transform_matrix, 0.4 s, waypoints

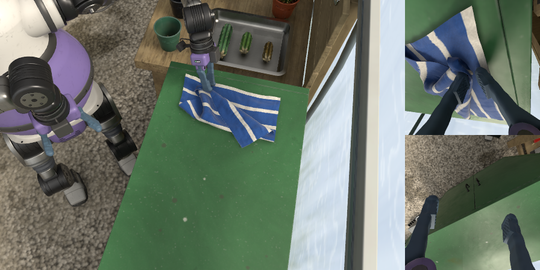R 440 67 1190, 0 0 -100, 0 100 0, 100. L 381 472 1022, 41 -5 -91, -55 78 -30, 12. Camera 876 136 1886, -37 24 -90, 52 85 1
right matrix: -1.000 0.000 0.000 0.440 0.000 1.000 0.001 0.067 0.000 0.001 -1.000 1.190; gripper: 0.100
left matrix: -0.725 -0.554 0.409 0.381 -0.625 0.778 -0.055 0.472 -0.288 -0.295 -0.911 1.022; gripper: 0.012

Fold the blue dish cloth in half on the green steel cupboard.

left matrix: -0.726 -0.555 0.405 0.375 -0.626 0.778 -0.055 0.480 -0.285 -0.293 -0.913 1.032; gripper: 0.028
